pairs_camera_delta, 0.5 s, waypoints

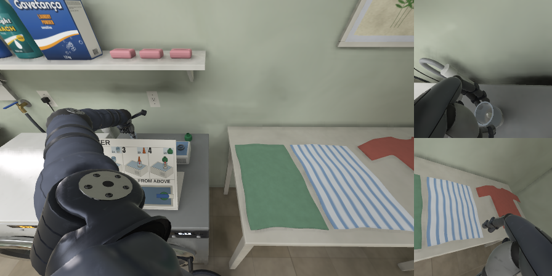R 511 133 240, 0 74 67, 67 -50 55, 96, tips 15 -12 123, 24 105 124, 6 106 125, -10 40 66, -21 39 60. L -454 -17 909, 0 74 67, 62 52 -58, 33, tips 15 -20 125, 24 -69 126, 7 -69 125, -10 -40 63, -21 -39 57. Base. Head 42 42. Camera 645, 0 -74 -67

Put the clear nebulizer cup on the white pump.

R: position x=+0 y=+0 z=+0 thumb thumb_x=+0 thumb_y=+0 thumb_z=+0 index index_x=-1 index_y=+0 index_z=+0 middle middle_x=+0 middle_y=+0 middle_z=+0 ring ring_x=-1 ring_y=+0 ring_z=+0 little little_x=+1 little_y=-1 little_z=+0 | L: position x=+48 y=-38 z=-47 rotation rx=+0.1 ry=+0.0 rz=+0.0 grip=-15 thumb thumb_x=+2 thumb_y=-9 thumb_z=-2 index index_x=-1 index_y=+5 index_z=-1 middle middle_x=+0 middle_y=+3 middle_z=+0 ring ring_x=+0 ring_y=+0 ring_z=-5 little little_x=+0 little_y=-1 little_z=-4 | base forward=+0 left=+0 turn_left=+0.0
